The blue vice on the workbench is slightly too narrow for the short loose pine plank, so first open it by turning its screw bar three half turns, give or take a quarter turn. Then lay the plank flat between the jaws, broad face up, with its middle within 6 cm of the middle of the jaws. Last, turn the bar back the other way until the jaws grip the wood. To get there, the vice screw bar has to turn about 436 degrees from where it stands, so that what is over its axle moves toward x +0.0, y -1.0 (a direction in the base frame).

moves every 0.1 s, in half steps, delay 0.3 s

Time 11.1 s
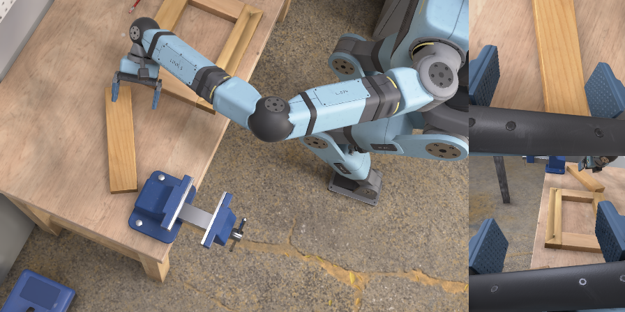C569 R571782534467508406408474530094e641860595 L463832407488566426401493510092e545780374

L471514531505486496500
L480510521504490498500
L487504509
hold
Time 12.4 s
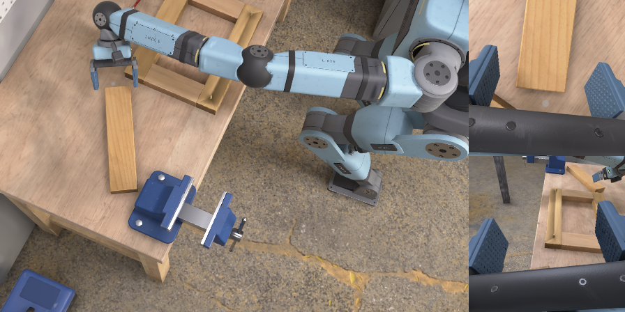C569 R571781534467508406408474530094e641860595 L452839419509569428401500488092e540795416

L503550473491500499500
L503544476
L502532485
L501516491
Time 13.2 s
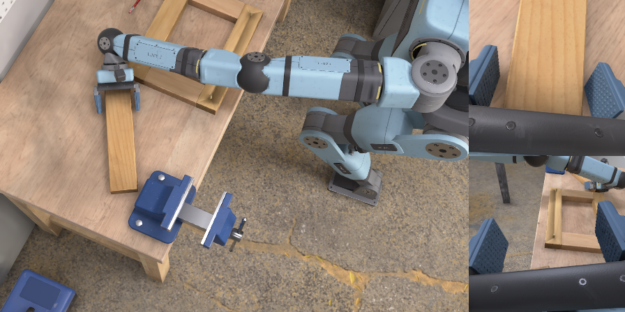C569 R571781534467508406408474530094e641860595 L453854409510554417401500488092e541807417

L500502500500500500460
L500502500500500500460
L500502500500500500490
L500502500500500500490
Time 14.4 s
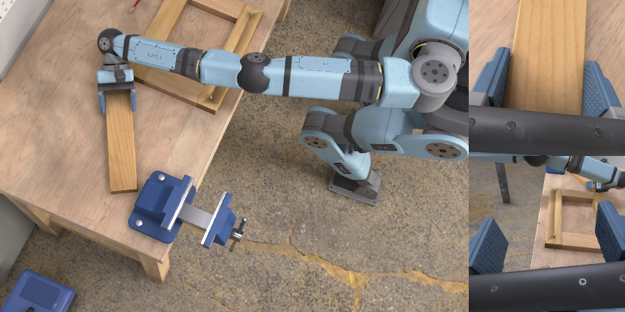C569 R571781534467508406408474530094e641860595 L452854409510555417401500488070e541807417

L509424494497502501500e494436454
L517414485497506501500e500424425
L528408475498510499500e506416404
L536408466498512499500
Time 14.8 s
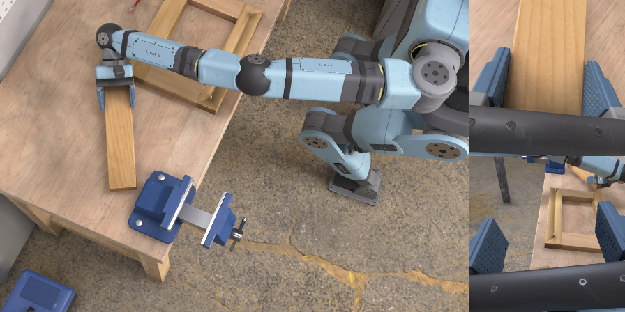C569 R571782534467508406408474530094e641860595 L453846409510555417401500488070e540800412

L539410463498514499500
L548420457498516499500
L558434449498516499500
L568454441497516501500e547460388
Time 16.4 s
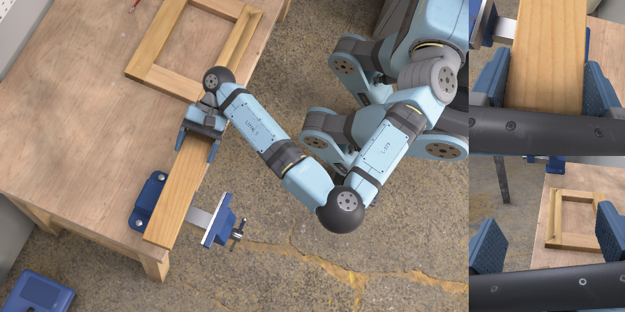C569 R571781534467508406408474530094e641860595 L503813364471554421406499534070e581781324

L521510482
L513504491
L504500498497500501500
hold
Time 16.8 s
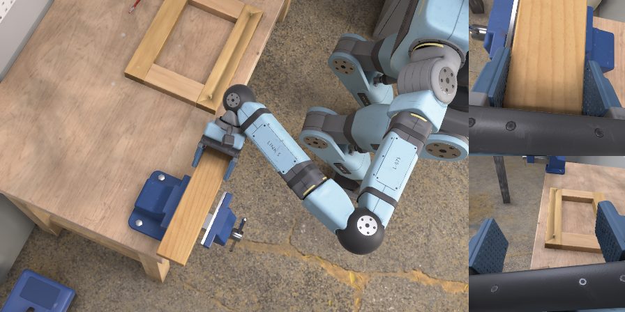C569 R571781534467508406408474530094e641860595 L514817354467554422408500539070e594790315

hold
L500506500
L500516500500500500500
L498522499
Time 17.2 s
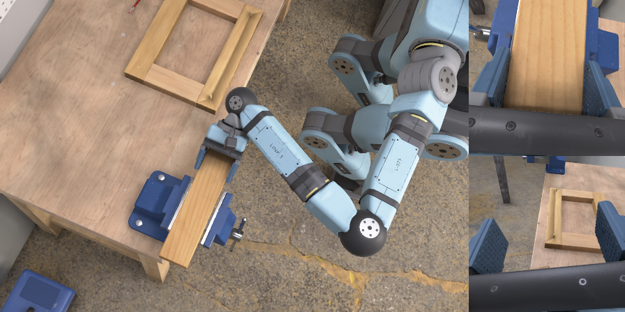C569 R571781534467508406408474530094e641860595 L515818354467553422408500539070e596792314

L498524499500500500500
L500524500
L502526501
L502534501
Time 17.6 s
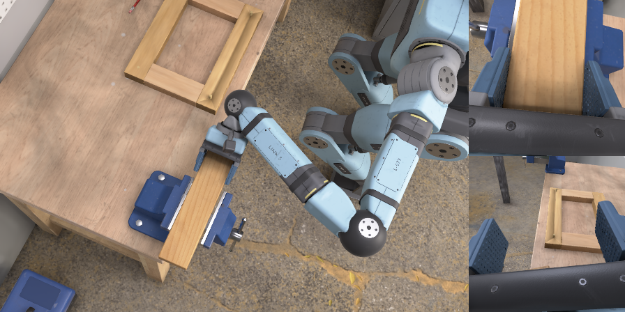C569 R571781534467508406408474530094e641860595 L515821353467554423408500539070e596792314

L500540500
L500544500
L502544501
L502536501
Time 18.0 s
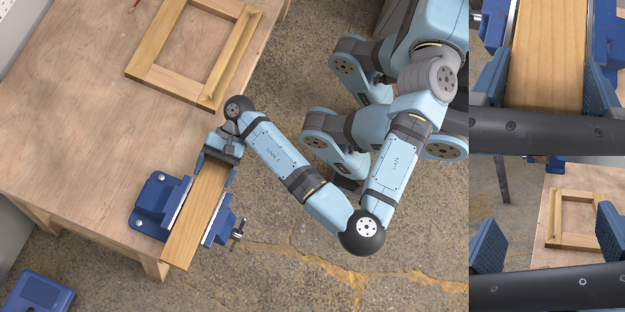C569 R571781534467508406408474530094e641860595 L515829353467555423408500539070e596792314

L499524502
L499512502
hold
L502500501
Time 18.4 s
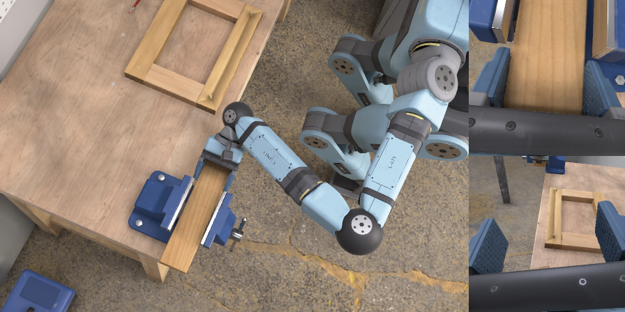C569 R571781534467508406408474530094e641860595 L515838353468555423408500539070e594792315

hold
L500500500503500499524
hold
L500502500
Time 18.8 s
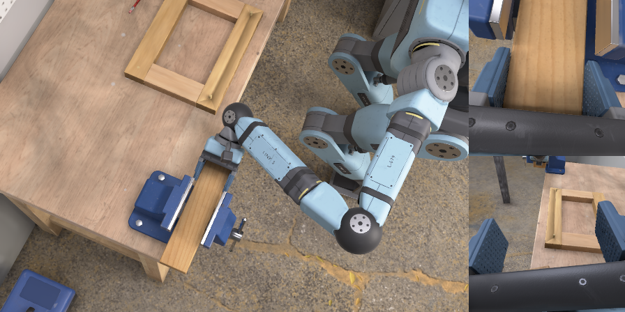C569 R571781534467508406408474530094e641860595 L515839354467554422408500539070e594792315

hold
L501498503
L506482513
L511464524
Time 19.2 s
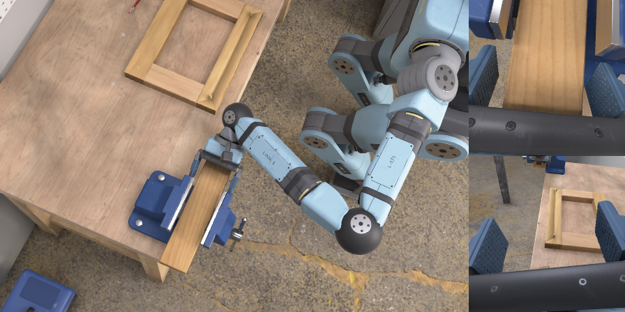C569 R571781534467508406408474530094e641860595 L515839354467555423408500539094e594792315

L516446534500502500500
L520438536499506502494
L525448520497516505500
L527464498495526508489
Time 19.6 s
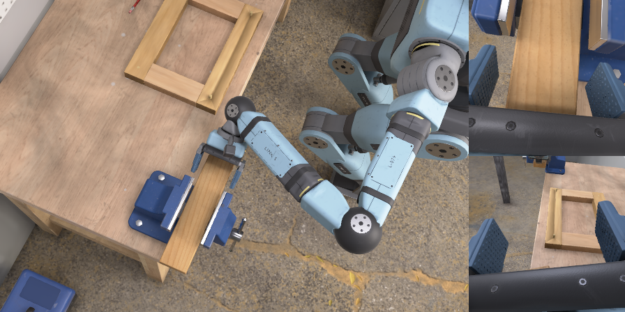C569 R571781534467508406408474530094e641860595 L517834357467555423408500539094e593792315

L527480479495532508500
L524490473496534510495
L523494472495534511500
L523496472494534510494
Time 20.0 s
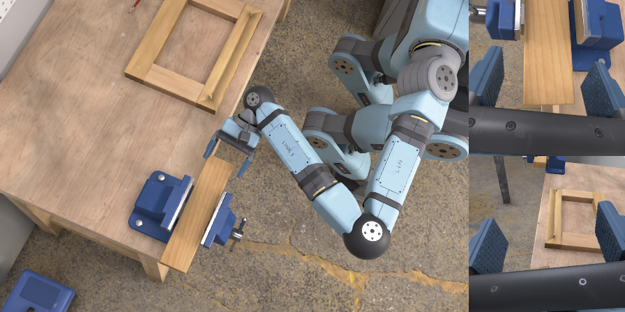C569 R571782534467508406408474530094e641860595 L521824361456552427413497550083e599794313

L524496473494534510500
L524494473495534511495
L523494474495534511500
L523492474495534511494e617540502
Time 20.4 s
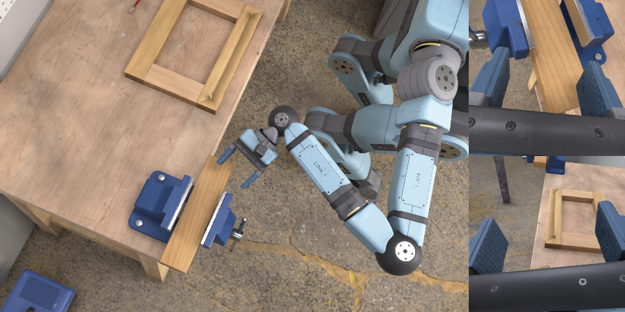C569 R571781534467508406408474530094e641860595 L527822355435546439429494571072e620805306

L524494473495534511500e617534509
L526494474495534511495e614524515
L527494476495534511500e606516519
L527494476495534511495e599506522
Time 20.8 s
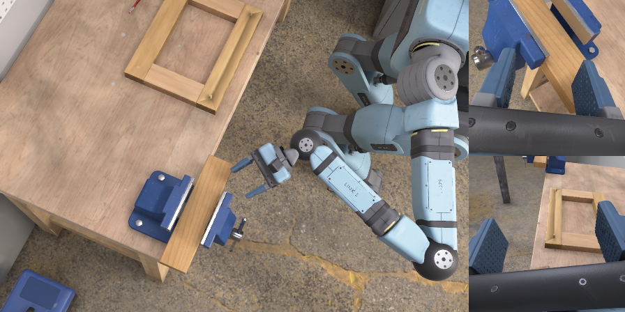C569 R571781534467508406408474530094e641860595 L532820348416537459453492588061e645814304

L526496474495534511500
L526500474495534511489
L521514473495534511500
L518532476495534511480
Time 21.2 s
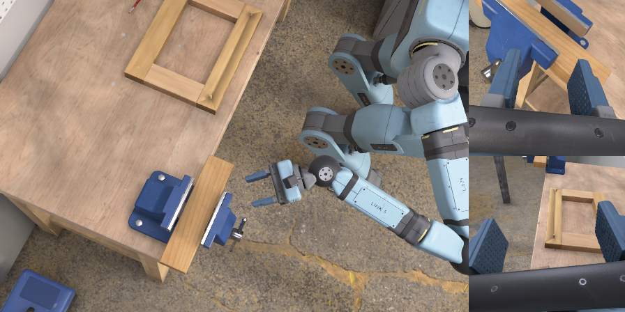C569 R571781534467508406408474530094e641860595 L538819343406528481478493597051e669817308

L511552474496532510500
L509568475495530508488
L507568478496526507500
L506560483499520506494
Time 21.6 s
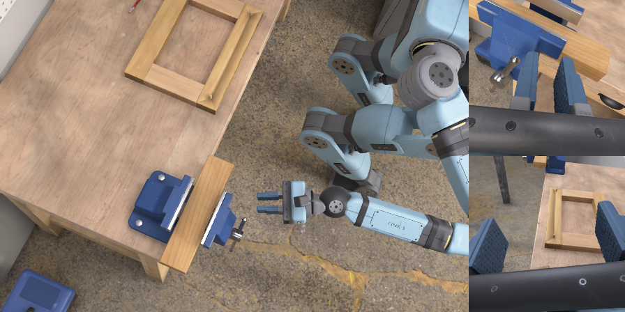C569 R571781534467508406408474530094e641860595 L543824337402520505504496600020e684810311

L504546486499516506500
L502532489498512503500
L500516496
hold
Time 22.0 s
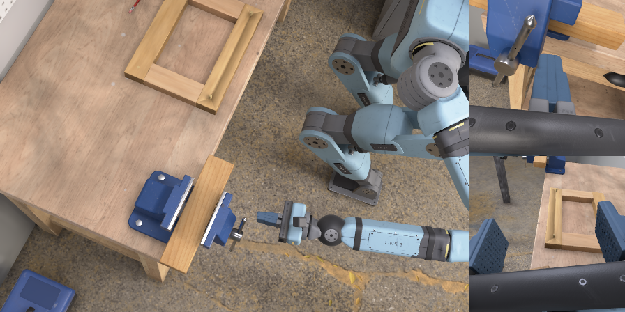C569 R571781534467508406408474530094e641860595 L544837333403515520520499598000e686810312

hold
hold
L478500510
L456498517
L450490509
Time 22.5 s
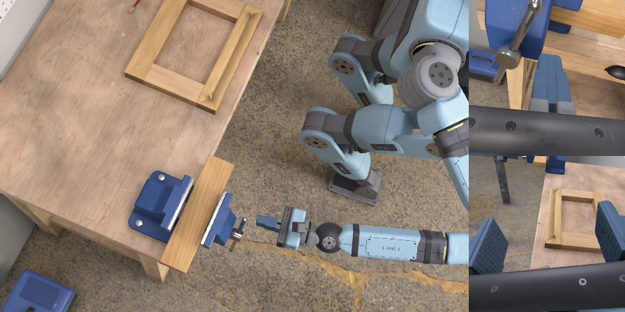C569 R571781534467508406408474530094e641860595 L544841331404514525526500597000e686810312

L457478494
L463470465
L466470441e464448482
L463490423e460460484
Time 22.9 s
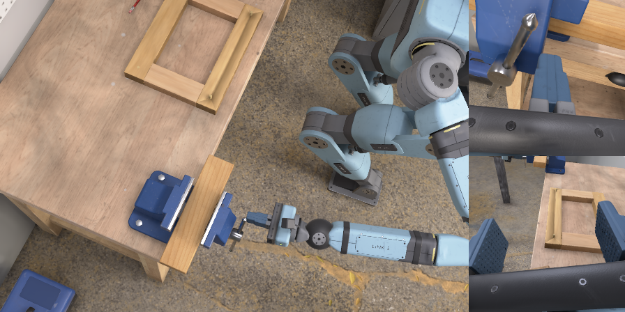C569 R571782534467508406408474530094e641860595 L538840334404514525526500597000e678812310

L466516422e458482488
L468544426
L478572437
L494588468
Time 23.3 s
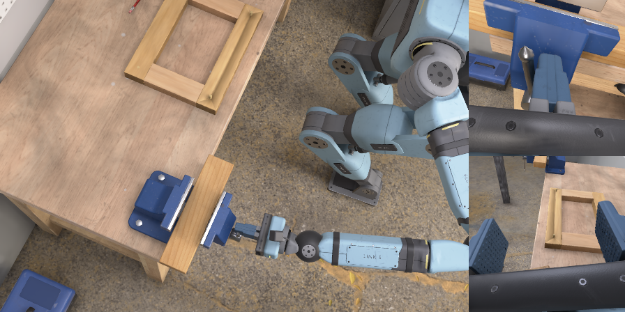C569 R572781534467508406408474530094e641860595 L530835324405515526527500596000e670803306

L507592497
L519588526
L525570554
L532538574
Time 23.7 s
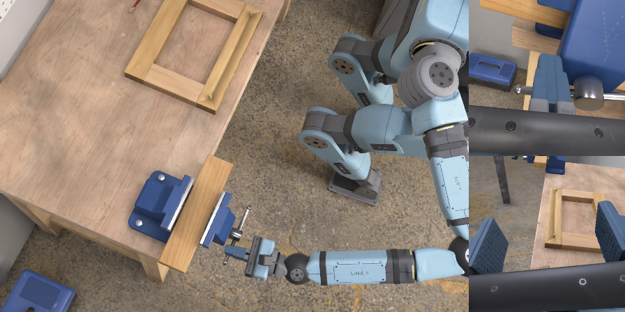C569 R572781534467508406408474530094e641860595 L525847313404513527527499596000e664810305

L533506582
L532476581
L528450576
L516424550
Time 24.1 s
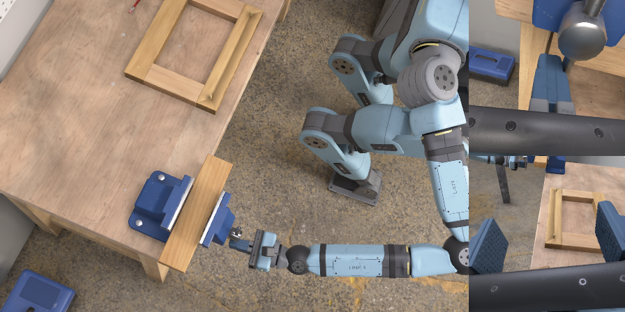C569 R571781534467508406408474530094e641860595 L529860321404513525525500597000e669823310

L502412523
L489410495
L479418470
L468442445
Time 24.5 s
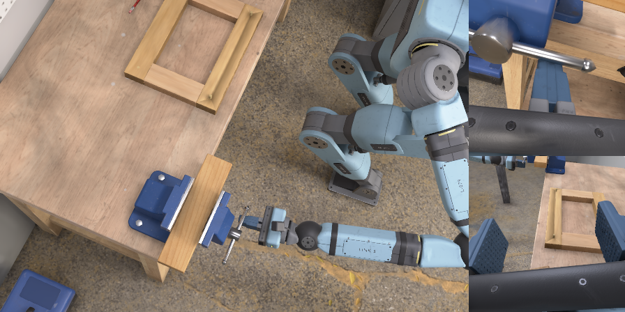C569 R571782534467508406408474530094e641860595 L534854335404514524525500597000e676822311

L466474427e463446484
L464506421
L467534420
L474562432
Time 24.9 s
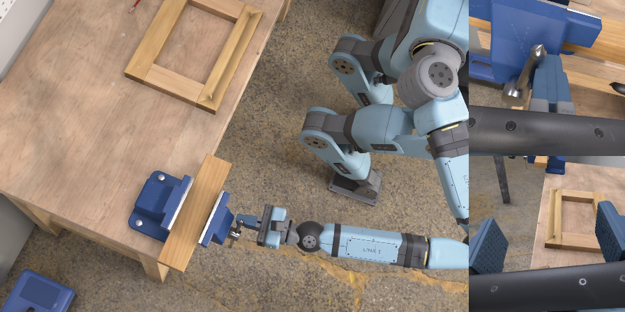C569 R571781534467508406408474530094e641860595 L530836329404515525526500597000e672807307

L488584455
L502592485
L513594513
L523580543
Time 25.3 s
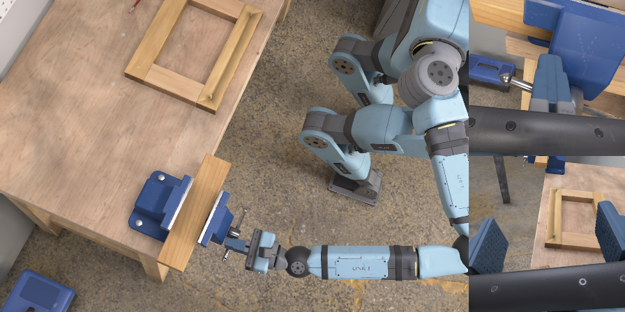C569 R571782534467508406408474530094e641860595 L524839317405514527527499596000e663805305

L530554566
L533518580
L533490582
L531462578
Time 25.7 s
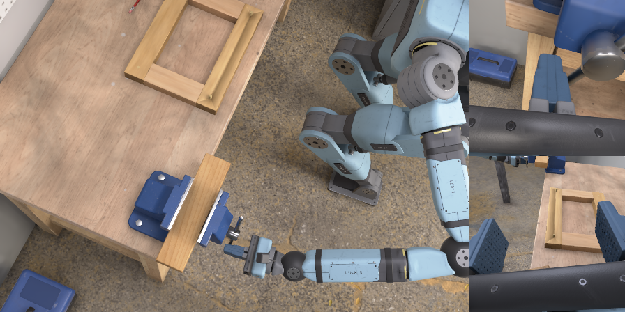C569 R571782534467508406408474530094e641860595 L525857316404513525526500597000e665819307

L521432560
L507416535
L495410508
L481412481
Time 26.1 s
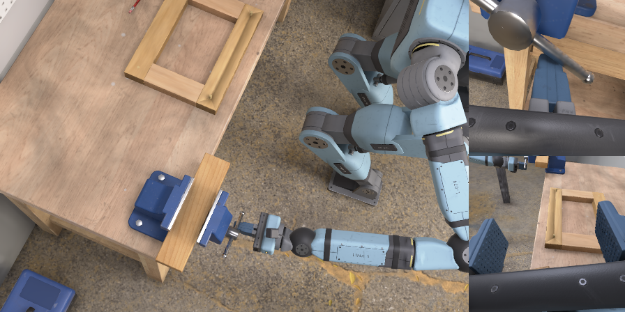C569 R571781533467508406408474530094e641860595 L532859331404514525525499597000e673825311

L474428458
L471458444e470440484
L474482444e474458489
L485494464
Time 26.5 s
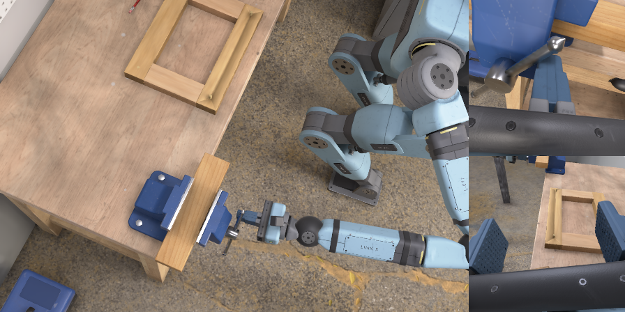C569 R571781534467508406408474530094e641860595 L532840334404515525525500597000e673812308

hold
L500500496
hold
L499502497
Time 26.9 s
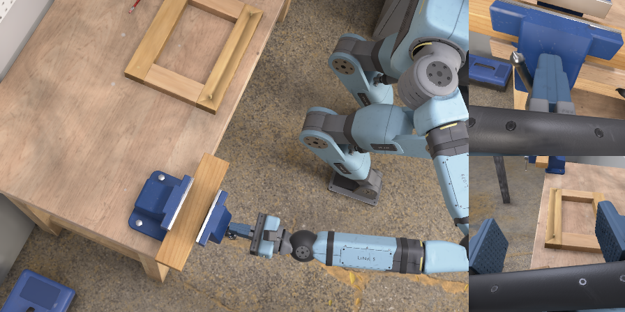C569 R571781534467508406408474530094e641859595 L527834325404514526526500597000e667802305

L490512478
L480524457
L476548445
L480572445
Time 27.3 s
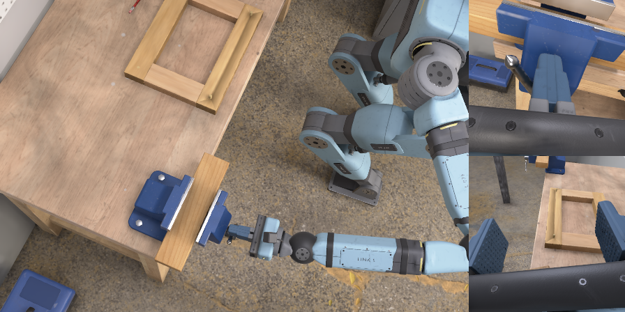C569 R571781534467508406408474530094e641860595 L526834324404514525526500597000e667802305

L492588464
L505594492
L517590522
L524572553
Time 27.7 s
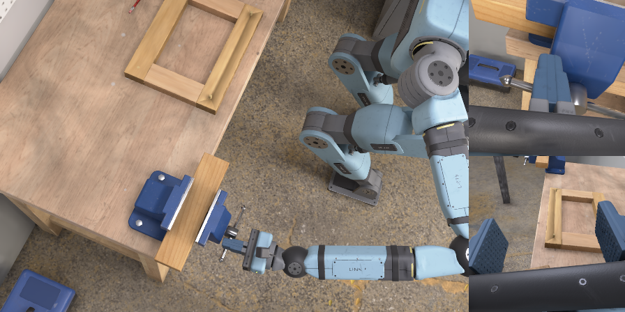C569 R572782534467508406408474530094e641859595 L523840317405514526527500596000e662805304

L530538573
L532506581
L532474581
L528448576
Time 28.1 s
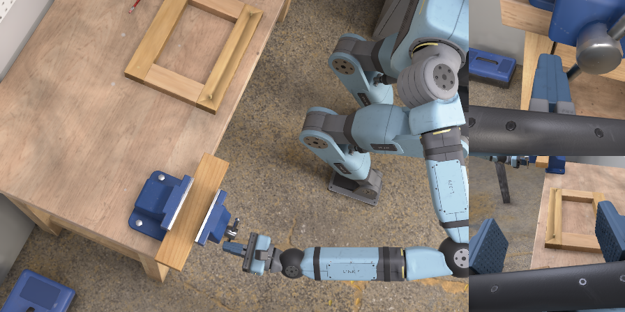C569 R571781534467508406408474530094e641860595 L525859320404514525526500597000e664819307

L514422549
L501410522
L488408490
L476416466
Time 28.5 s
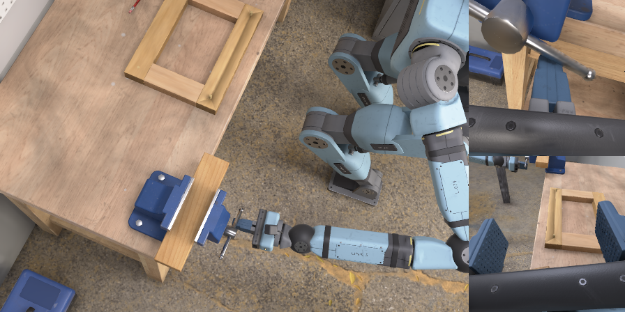C569 R571781533467508406408474530094e641860595 L531857333404514524524499597000e672825311

L468442442e464418478
L465476424
L464510418
L467536420
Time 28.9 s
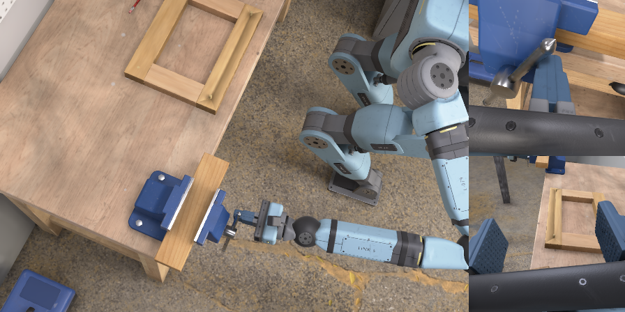C569 R571781534467508406408474530094e641859595 L529838334404515525525500597000e670810307

L476566433
L489588458
L502594489
L514594518
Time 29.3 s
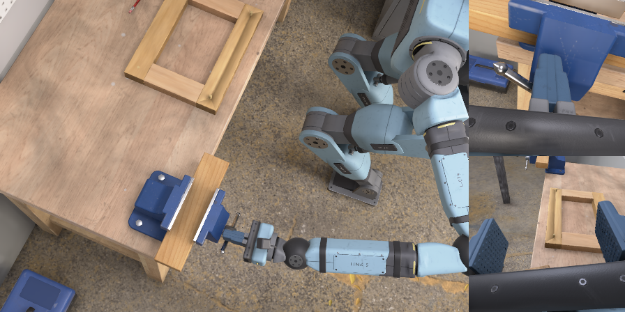C569 R572781534467508406408474530094e641860595 L522838319405514526527499596000e662801304

L524574548
L531546571
L532510581
L533482582
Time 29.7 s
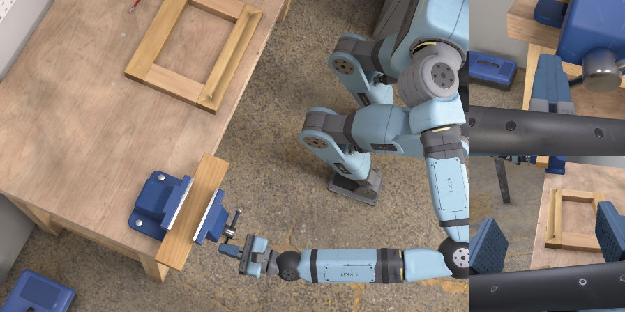C569 R572782534467508406408474530094e641860595 L522853316404513526526500597000e660813305

L529454575
L516426553
L503414525
L491412504
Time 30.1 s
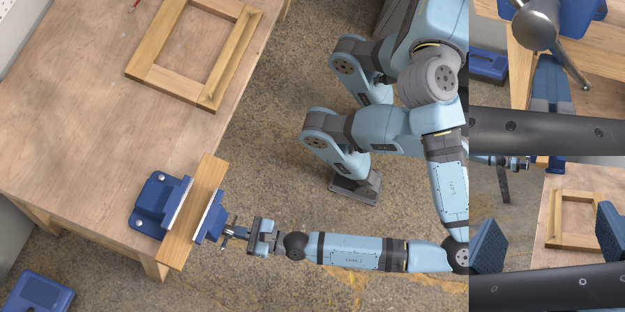C569 R571781533467508406408474530094e641860595 L528860329404514524524499597000e669825310

L485424486
L482446472
L482470468
L484480469e485460490
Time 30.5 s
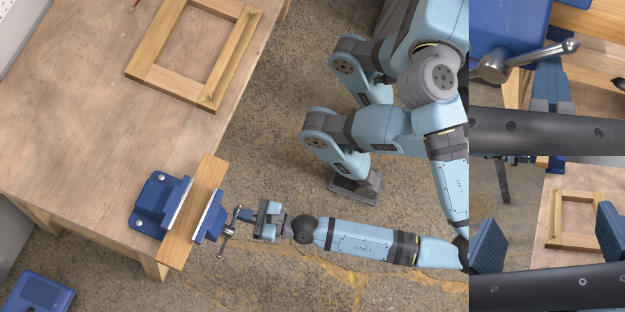C569 R571781533467508406408474530094e641860595 L530846337404515525525499597000e671817308

L487488468
L485492467
L485498467
L485502464
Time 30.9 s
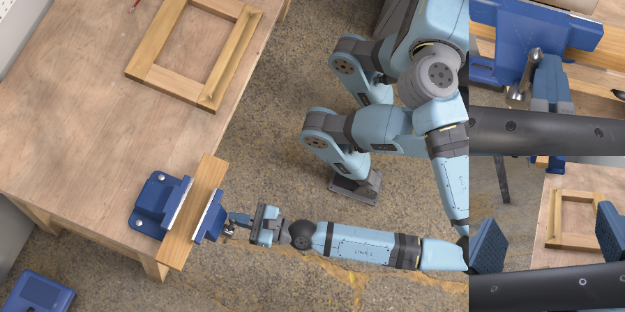C569 R571781534467508406408474530094e641860595 L526835331404514526526500597000e667806305

L485506464
L489508469
L494508480
L497506486
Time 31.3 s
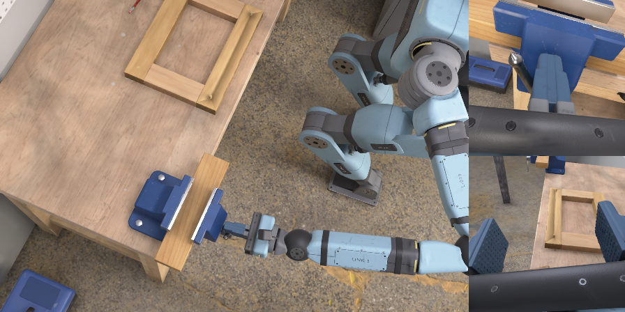C569 R571782534467508406408474530094e641860595 L523834325404514526526500597000e663800304

hold
hold
L510500495
L522496495
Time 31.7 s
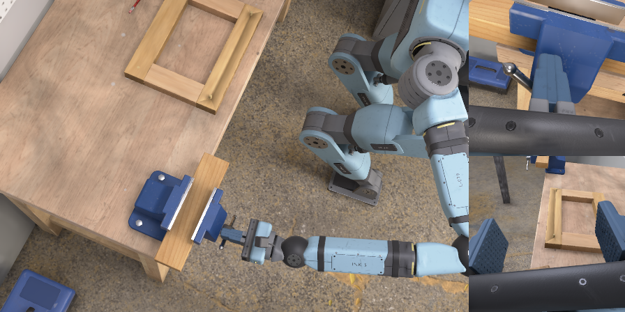C569 R571781534467508406408474530094e641860595 L522835322405514526526499596000e661799304

L541498488
L555498480500500500529
L564486474500500500500
L566472473500500500540
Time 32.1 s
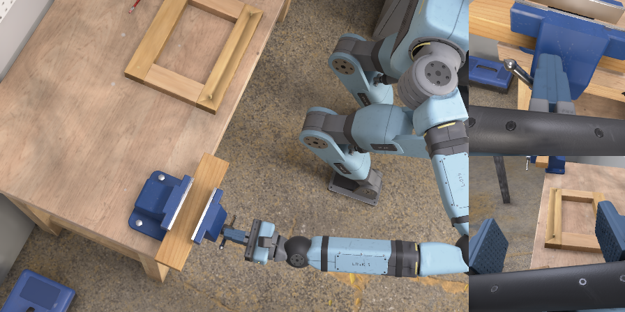C569 R571782534467508406408474530094e641860595 L525834321404514526526500597000e664799304

L561460474500500500540
L550454480500500500540
L537460486500500500535
L525470490e520456513
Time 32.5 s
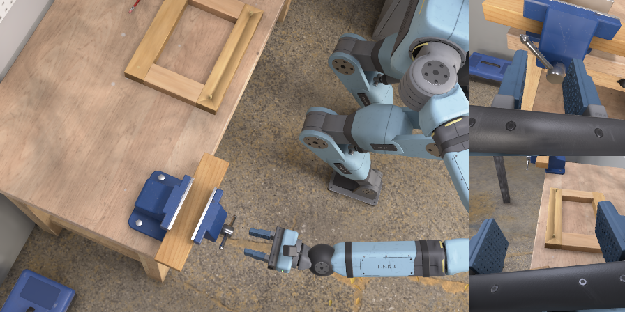C569 R571781534467508406408474530094e641860595 L539830316404514525526500597050e676791307

L514484492e507474507
hold
hold
hold
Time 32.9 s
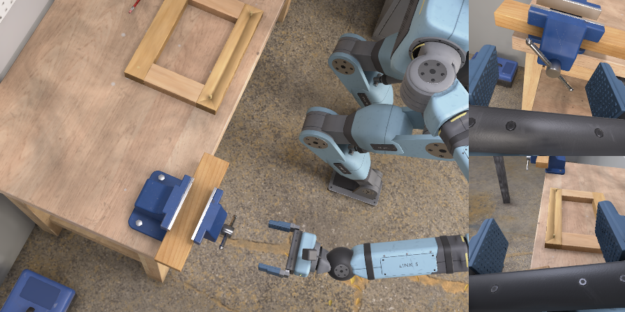C569 R571781534467508406408474530094e641860595 L546822312404514525525500597094e683780310

hold
hold
hold
hold
